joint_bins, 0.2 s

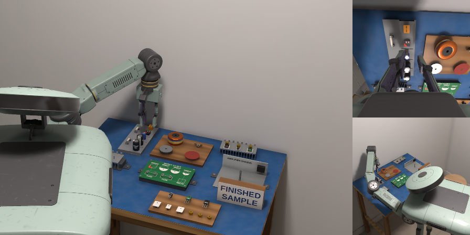R joints 0 109 77 61 78 110 137, 734 -323 85, -1 0 -100, -37 -93 0, 30. Torso joints 456. Base. Camera -1176 -224 1157, 87 -9 -48, -8 -100 4

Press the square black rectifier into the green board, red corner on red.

133 126 132 113 133 126 142 65 128 128 128 128
